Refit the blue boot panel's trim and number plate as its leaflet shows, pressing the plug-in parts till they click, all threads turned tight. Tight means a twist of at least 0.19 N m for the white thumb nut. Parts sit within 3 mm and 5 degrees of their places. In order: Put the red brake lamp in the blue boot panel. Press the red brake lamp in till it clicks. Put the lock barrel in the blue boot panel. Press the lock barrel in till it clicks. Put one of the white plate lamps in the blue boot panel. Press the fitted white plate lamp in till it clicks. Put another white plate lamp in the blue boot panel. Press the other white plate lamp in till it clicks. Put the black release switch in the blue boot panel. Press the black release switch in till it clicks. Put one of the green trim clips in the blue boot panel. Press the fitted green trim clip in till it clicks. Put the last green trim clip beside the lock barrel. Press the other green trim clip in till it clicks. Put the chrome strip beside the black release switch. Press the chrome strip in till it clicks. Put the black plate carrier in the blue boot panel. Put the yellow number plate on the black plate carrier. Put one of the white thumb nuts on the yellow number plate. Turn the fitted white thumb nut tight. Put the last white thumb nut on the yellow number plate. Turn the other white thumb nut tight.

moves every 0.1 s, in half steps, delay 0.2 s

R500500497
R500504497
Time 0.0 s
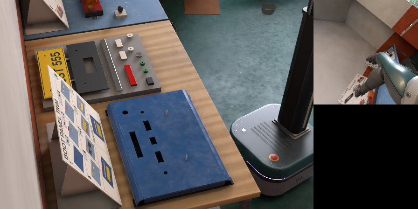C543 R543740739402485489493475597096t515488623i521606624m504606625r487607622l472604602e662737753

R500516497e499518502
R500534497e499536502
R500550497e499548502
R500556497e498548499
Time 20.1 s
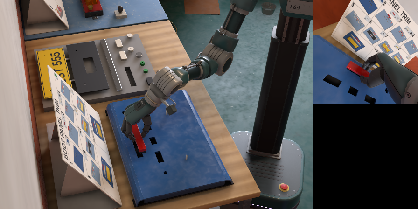C543 R490798527499600499404499472020t515529624i524564626m506564625r490543556l478542551e562775599

hold
hold
R499504502502502501500
R496510502
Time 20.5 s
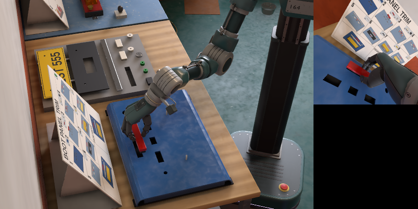C543 R490798527499600499404499472020t516529624i524564626m506564625r490543556l478542551e562775599

R495514504504502501500
R494514505
R496512502
R499508502
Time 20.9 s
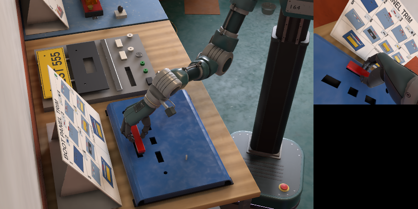C543 R489800527499600501404499473020t516529624i524564626m506564625r490543556l478542551e561774599

R502502501
R503500502
hold
hold
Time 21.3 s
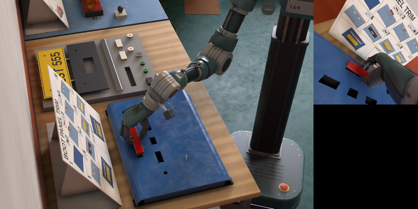C543 R489802527499600501404499473020t516529624i524564626m506564625r490543556l478542551e561775599

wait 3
R502498501
R502500501500498500500
R502502501
R502504501
R502504501
R502504501
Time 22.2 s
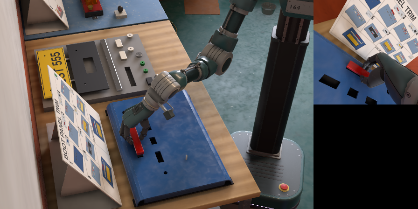C543 R488803527499600501404499472020t516529624i524564626m506564625r490543556l478542551e561775600

R503504502
R503504502
hold
hold
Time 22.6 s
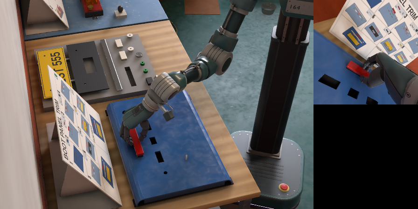C543 R488804527499600501404499472020t516529624i524564626m506564625r490543556l478542551e561775600

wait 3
R502502501
R502506501
R502508501
R503506502
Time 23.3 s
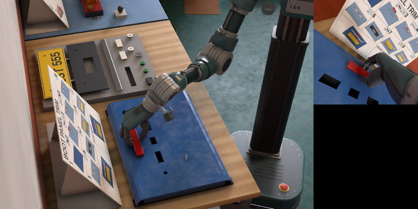C543 R488805527499600501404499472020t516529624i524564626m506564625r490543556l478542551e561775600

hold
hold
R502498501
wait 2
Rt500505499i499497499m500498499
Rt499500500i500499500m500499500
Rt500499500i500501500m500501500
Rt500499500i500502500m500502500
Rt500498500i500503500m500503500
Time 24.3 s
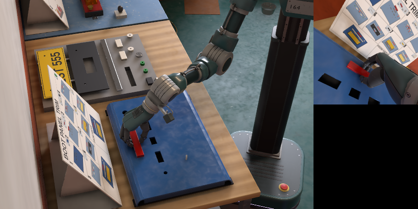C543 R488806527499600501404499472023t515527625i524565626m506565625r490543556l478542551e561775600

Rt500498500i500503500m500503500
Rt500496500i500505500m500504500r500500503l500499503
Rt500497500r500499504
Rm500502500r500498507l501498506
Rl500499503
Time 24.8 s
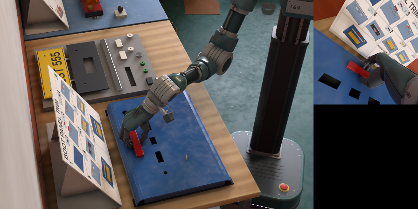C543 R488806527499600501404499472030t515524625i524569626m506569625r490542558l478541552e561775600

R503492500r500500503l500500503
R504478501r500500502l500500502
R510472503r500500502
R521478508
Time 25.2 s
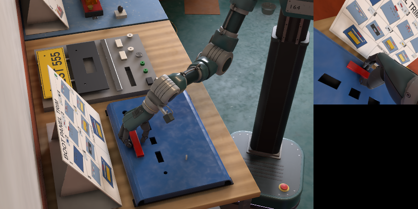C543 R488806527499600501404499472032t515523625i524571626m506570625r490541563l478540556e561775600

R530494509r500500502l500500501
R530504509
R523510506
R512514504
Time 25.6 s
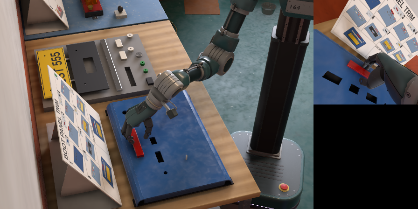C543 R493802528499600501404499472032t515523625i524571626m506570625r490541566l478540559e564776601

R504514501l501499501
R503520502i500499500
R504526501
R506532502m500501500
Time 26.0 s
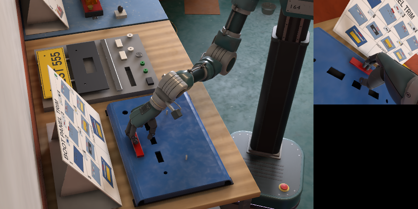C543 R494803529498600500404498472032t515523625i524570625m506570625r490541566l478539559e565777602

R506534502
Ri500502501m500503501
R506522505
R506504505i500503502m500504502
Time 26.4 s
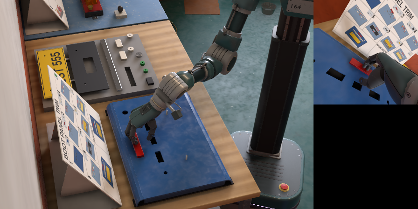C543 R494804528496600499404496472030t515523625i524568624m506568624r490541566l479539560e565777602

R506484505i500503502
R505462504i500503501m500503501
R503448502i500501500m500500499
R503454502i500499499m500499499
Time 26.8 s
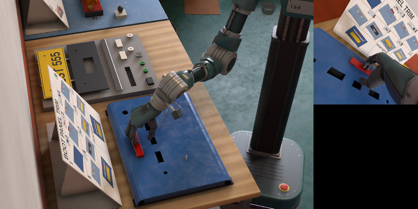C543 R494803529498600501404499472034t515523625i524571626m506572626r490541566l479539560e565777601

R503472502m500498500
Rm500499500
hold
hold
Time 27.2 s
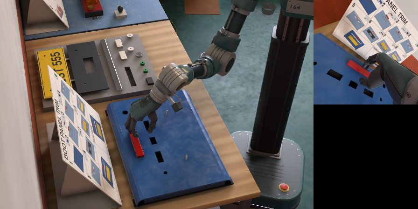C543 R495795529499600501404499472033t515523625i524571625m506571625r490541566l479539560e564776600

hold
R503498500
Re492498504
hold
hold
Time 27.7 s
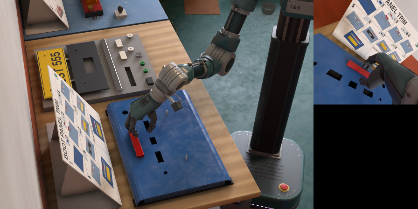C543 R495795529499600501404499472033t515523625i524570625m506570625r490541566l479539560e563776600

hold
R501484508t500498500i500503500m500503500
R500472517t500496500i500504500m500504500
R499468539m500504500
R499474563
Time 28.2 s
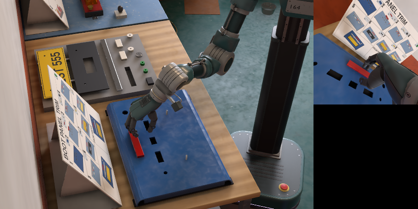C543 R495794529499600501404499472034t515523625i524571625m506571625r490541566l479539560e563776601

R497484589
R496492605
R495498613
R494500614
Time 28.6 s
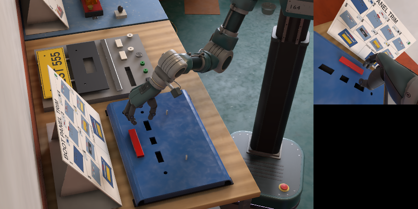C543 R494789543499600501404499472041t515519625i524574625m506575625r490541566l479539560e563779612

R495500617
R495500617
R495498617500502500500
R495498617
